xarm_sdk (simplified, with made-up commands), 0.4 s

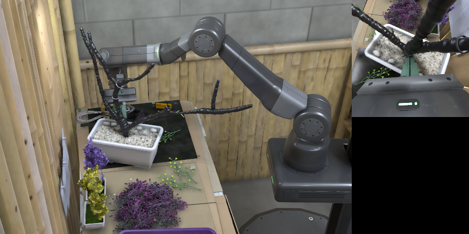R 694 -67 867, -13 64 -75, 95 31 10, 2. Base. Camera 475 1307 1906, 2 -81 -59, -100 -2 0
arm.set_servo_cartesian([693.7, -67.4, 867.2, 172.5, -40.5, 112.9])
arm.set_gripper_position(12)
base.move(0.0, 0.0, 0.0)

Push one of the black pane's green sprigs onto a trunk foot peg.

arm.set_servo_cartesian([691.6, -62.2, 865.3, 172.8, -40.9, 112.9])
arm.set_gripper_position(0)
